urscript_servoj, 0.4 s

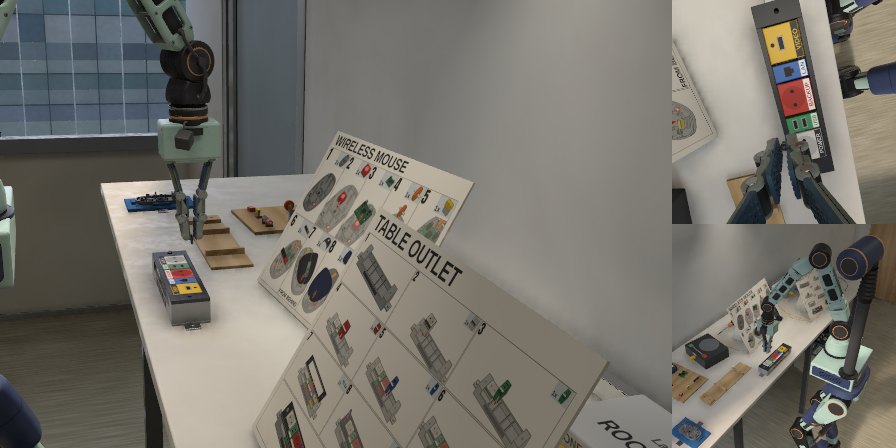R joints -11 19 9 128 -5 33 -66, 379 122 108, 1 1 -100, -100 0 -1, 8. Torso joints 376. Base. Camera 142 -1212 502, 34 90 -27, 94 -34 3
servoj([-0.1878, 0.3238, 0.1603, 2.2390, -0.0854, 0.5747, -1.1564])
rq_move(241)
set_torso([0.376])
set_base([0.000, 0.000, 0.0000])

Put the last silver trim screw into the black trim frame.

servoj([0.1345, 0.2591, 0.2706, 2.3476, -0.1370, 0.5415, -1.9337])
rq_move(255)
